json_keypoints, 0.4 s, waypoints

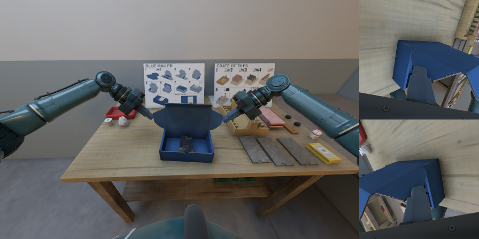R 539 -145 148, -4 69 -72, 2 -72 -69, 0. L 527 178 150, 3 -70 -71, 3 -71 70, 0. Base. Head 6 37. Camera 116 9 454, 79 8 -60, 10 -99 0
{"right": {"points": [544.3, -227.9, 234.4, 539.0, -138.0, 154.4, 539.3, -152.5, 140.6]}, "left": {"points": [524.1, 262.7, 234.9, 527.4, 171.2, 156.7, 526.8, 185.4, 142.6]}, "base": [0.0, 0.0, 0.000], "head": [0.100, 0.648]}

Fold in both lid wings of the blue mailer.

{"right": {"points": [520.3, -209.2, 232.7, 514.5, -118.5, 153.7, 514.9, -133.0, 139.6]}, "left": {"points": [501.4, 242.3, 233.6, 503.8, 150.4, 155.8, 503.4, 164.5, 141.7]}, "base": [0.0, -0.1, 0.000]}
